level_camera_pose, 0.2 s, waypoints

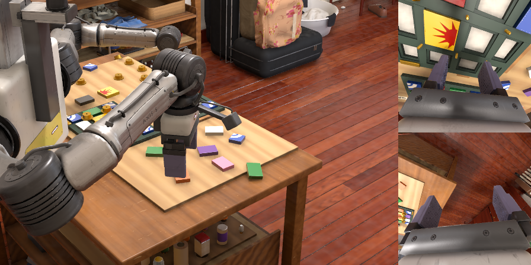R -38 632 1030, 0 100 0, -18 0 -98, 94. L -100 909 1902, 0 100 0, 71 0 -70, 56. Base. Camera 991, 0 49 87, 100 1 0
R490658508500600500482500402094 L475727726500600500571500430056 B500500500

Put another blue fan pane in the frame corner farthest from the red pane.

L478727710500600500579500439056
